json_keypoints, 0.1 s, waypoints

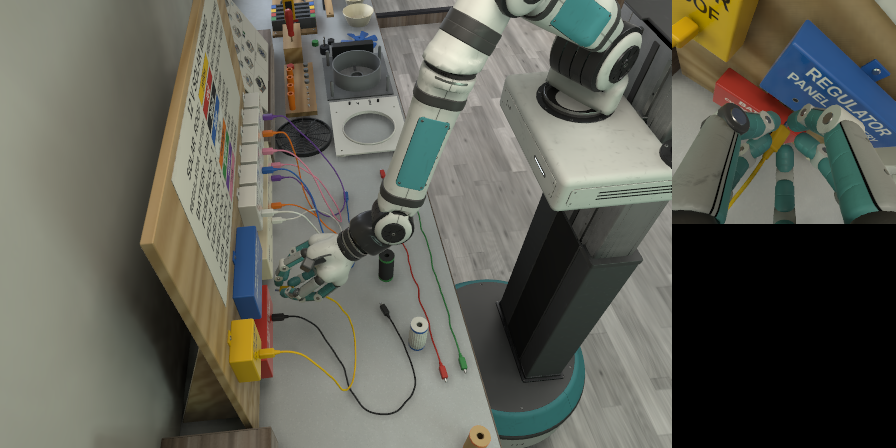R 650 231 263, 79 3 -61, -15 -96 -24, 22, tips 0 -19 147, 18 -6 146, 11 15 146, -11 17 147, -18 -7 147. Base. Camera 561 767 1059, -1 -65 -76, -100 8 -5
{"arm": {"points": [555.5, 226.7, 336.9, 653.3, 250.8, 268.3, 646.9, 210.2, 258.0], "thumb": [0.0, -19.2, 146.6], "index": [18.1, -5.8, 146.4], "middle": [10.6, 15.2, 146.3], "ring": [-10.9, 16.5, 146.7], "little": [-18.4, -7.1, 146.8]}, "base": [0.0, 0.0, 0.000]}

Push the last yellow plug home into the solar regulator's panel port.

{"arm": {"points": [569.2, 220.3, 335.8, 664.9, 249.8, 266.8, 661.4, 210.9, 257.0], "thumb": [0.0, -19.2, 147.0], "index": [17.7, -6.0, 146.6], "middle": [11.0, 15.0, 146.6], "ring": [-15.7, 0.5, 141.1], "little": [-9.6, 7.4, 139.9]}, "base": [0.0, -0.4, 0.000]}
